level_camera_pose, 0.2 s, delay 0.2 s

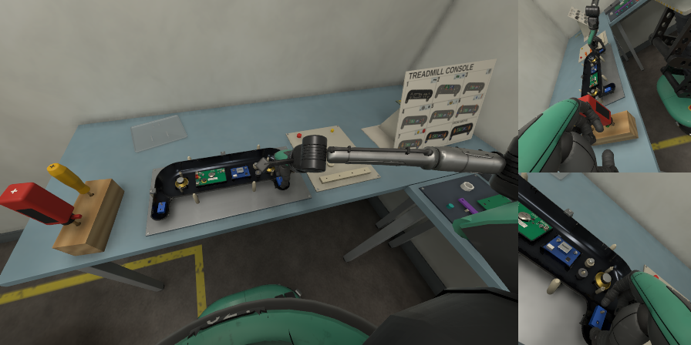R 79 472 347, 1 100 -6, -24 6 97, 21, tips 15 22 124, 15 72 126, 7 44 68, -10 40 61, -22 39 55. L -522 293 96, 0 100 -1, -87 0 -49, 16, tips 17 -25 107, 17 -68 108, 6 -43 74, -10 -41 66, -21 -39 59. Base. Head -15 47. Camera 516, 2 79 62, 100 -2 0
R520618337501600494476506597021t500500500i500500500m500500500r500500500l500500500 L370573274500600499413500451016t500500500i500500500m500500500r500500500l500500500 B500500500 E500500

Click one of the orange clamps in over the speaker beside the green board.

R520616337501600494476506597019i500499499m500499505r500500503l501500502 L370573274500600499413500451015
